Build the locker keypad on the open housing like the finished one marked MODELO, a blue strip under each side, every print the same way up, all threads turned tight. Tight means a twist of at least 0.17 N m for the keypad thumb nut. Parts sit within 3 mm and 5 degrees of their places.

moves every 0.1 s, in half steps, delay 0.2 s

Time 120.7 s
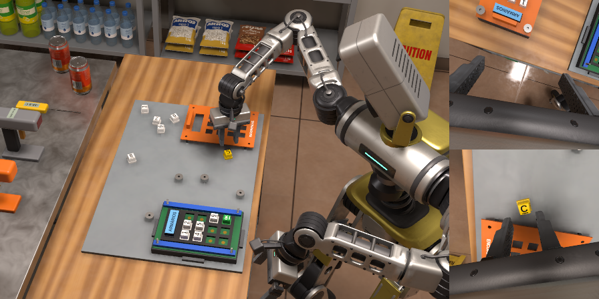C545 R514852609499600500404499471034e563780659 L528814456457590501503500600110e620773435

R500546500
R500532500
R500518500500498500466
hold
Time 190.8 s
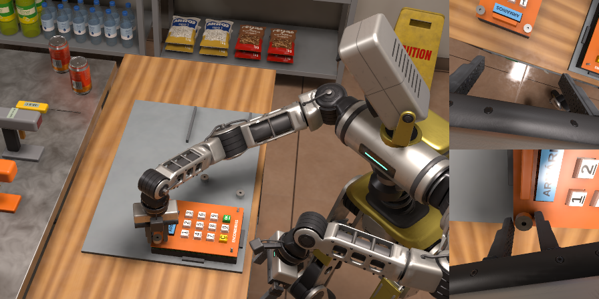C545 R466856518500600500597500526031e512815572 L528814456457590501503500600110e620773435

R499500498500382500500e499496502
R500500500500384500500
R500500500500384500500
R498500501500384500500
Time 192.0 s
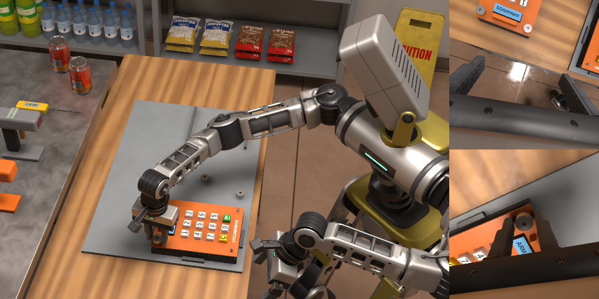C545 R466856518500600500402500520031e510809575 L528814456457590501503500600110e620773435

R500500500500384500500
R500502500500384500500e500498500
R500500500500384500500
R500500500500382500500
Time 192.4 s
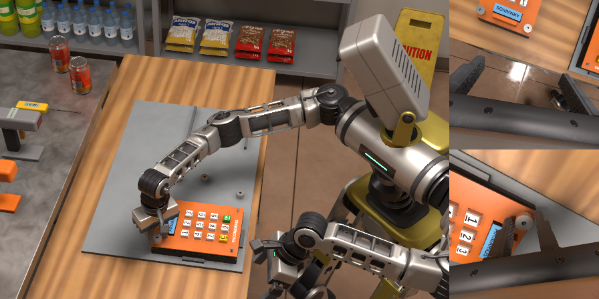C545 R466855518500600500423500437031e509807576 L528814456457590501503500600110e620773435

R500500500500382500500
R500500500500386500500
R500500500500398500500
R500500500500418500486
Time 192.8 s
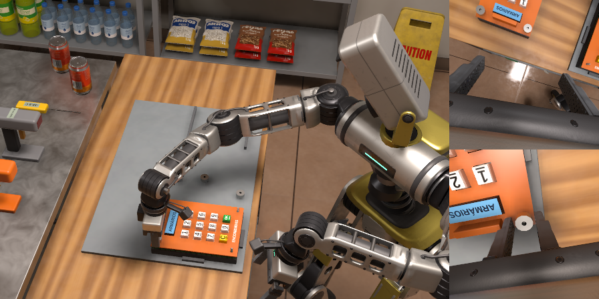C545 R466856518500600500501500400031e509806576 L528814456457590501503500600110e620773435

hold
R500500500500508500500
R500500500500560500500
R500500500500598500493
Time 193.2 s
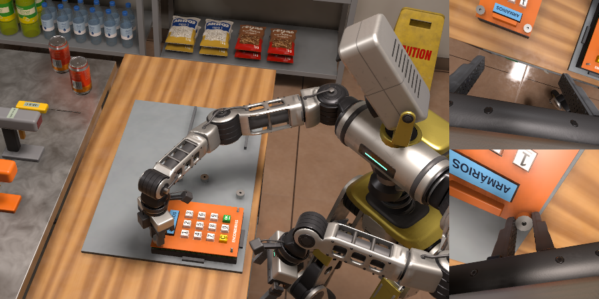C545 R466856518500600500555500417024e509805576 L528814456457590501503500600110e620773435

R500500500500614500504e503514497
R500500500500618500500
R500500500500618500500
R500500500500616500500
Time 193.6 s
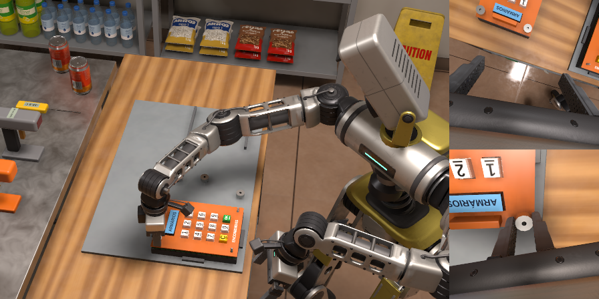C545 R466856518500600500495500400024e509806576 L528814456457590501503500600110e620773435

R500500500500616500500
R500500500500616500500
R500500500500616500500
R500500500500618500500
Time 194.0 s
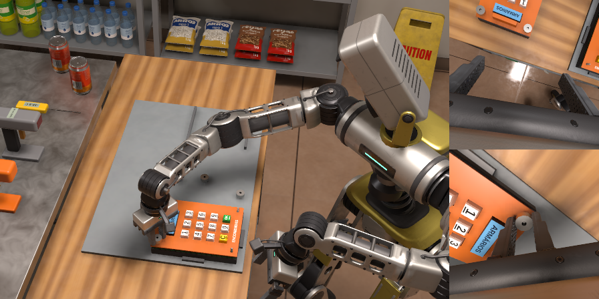C545 R466856518500600500419500441024e510808575 L528814456457590501503500600110e620773435

R500500500500618500500
R500500500500616500500
R500500500500616500500
R500500500500618500500
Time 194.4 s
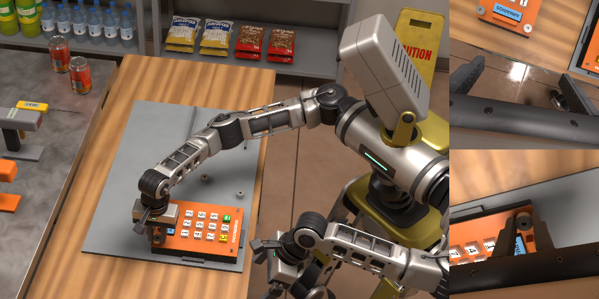C545 R466856518500600500404500526024e510809575 L528814456457590501503500600110e620773435

R500500500500618500500e504514493
R500500500500616500500
R500500500500616500500
R500500500500616500500
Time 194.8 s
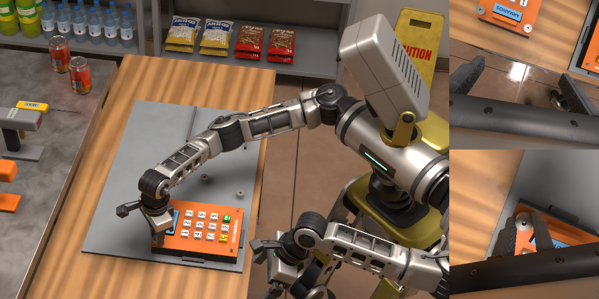C545 R466856518500600500460500592024e511811574 L528814456457590501503500600110e620773435

R500500500500618500500
R500500500500618500500
R500500500500616500500
R500500500500616500500
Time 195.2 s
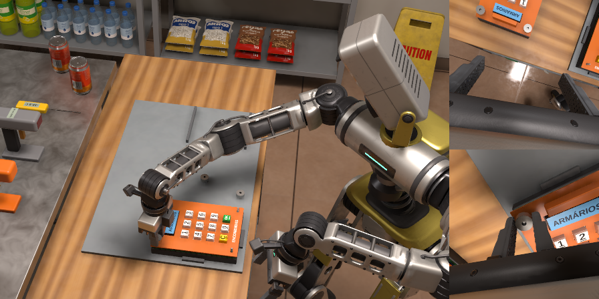C545 R466856518500600500546500589024e511813573 L528814456457590501503500600110e620773435

R500500500500618500500e507514489
R500500500500614500500
R500500500500602500500
R500500500500586500500
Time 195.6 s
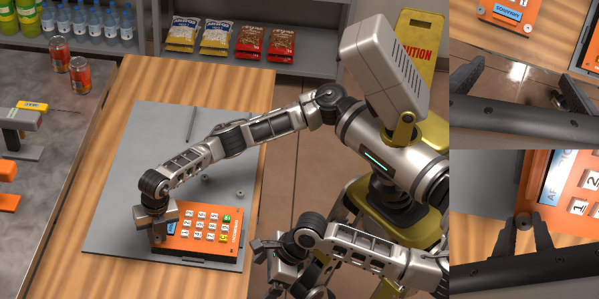C545 R466856518500600500598500520024e512815572 L528814456457590501503500600110e620773435

R500500500500550500500
R500500500500516500500
hold
hold
